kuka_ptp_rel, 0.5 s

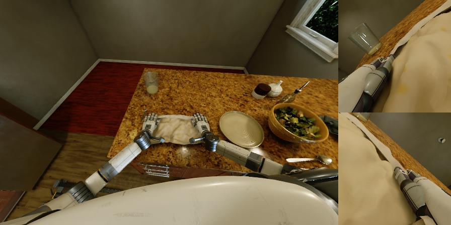R joints 2 45 -46 99 -33 -41 89, 489 -276 869, 37 -3 -93, 92 -8 37, 30, tips 55 104 74, 27 143 97, 4 154 101, -18 145 96, -40 123 85. L joints 15 20 -53 90 -21 -42 58, 532 35 881, 32 -8 -94, -91 23 -33, 30, tips 55 -104 74, 27 -144 97, 4 -154 102, -18 -145 97, -40 -123 85. Torso joints 894. Base. Head -9 53. Camera 122 -11 1597, 59 -10 -80, -16 -99 0

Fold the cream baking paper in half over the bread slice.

R: PTP_REL {A1 0.07, A2 -0.10, A3 -0.03, A4 -0.22, A5 -0.02, A6 0.12, A7 0.02}
R: GRIP(26.0)
R: SET_ring({ring_x 0.0, ring_y -0.5, ring_z 1.9})
L: PTP_REL {A1 -1.17, A2 -1.00, A3 0.59, A4 -3.84, A5 -6.36, A6 4.36, A7 4.78}
L: GRIP(30.2)
L: SET_middle({middle_x -0.1, middle_y -1.4, middle_z -2.5})
